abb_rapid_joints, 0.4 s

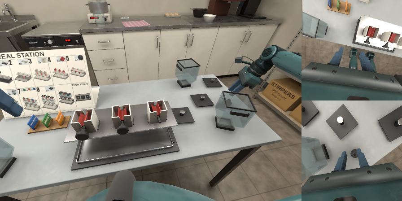R joints 83 61 -86 48 109 -81 -77, 540 -513 88, 17 31 -94, 88 -48 0, 32. L joints 110 65 -71 128 110 -109 67, 333 250 302, 20 0 -98, 1 -100 0, 50. Torso joints 310. Base. Camera 112 -15 485, 73 -13 -67, -18 -98 0
T_ROB_R: MoveAbsJ [82.6,60.6,-85.8,47.6,108.8,-80.7,-76.6], vmax, fine, tool0;
T_ROB_R: g_MoveTo 32.0;
T_ROB_L: MoveAbsJ [109.5,65.1,-70.6,128.1,110.1,-108.5,67.3], vmax, fine, tool0;
T_ROB_L: g_MoveTo 50.2;
Set_torso [310.2];
Set_base [0.0,0.0,0.0];

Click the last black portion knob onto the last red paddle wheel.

T_ROB_R: MoveAbsJ [81.5,59.1,-85.3,42.8,108.7,-80.2,-79.4], vmax, fine, tool0;
T_ROB_L: MoveAbsJ [108.9,67.6,-70.4,127.2,110.2,-110.2,64.4], vmax, fine, tool0;
Set_base [0.1,0.0,0.0];
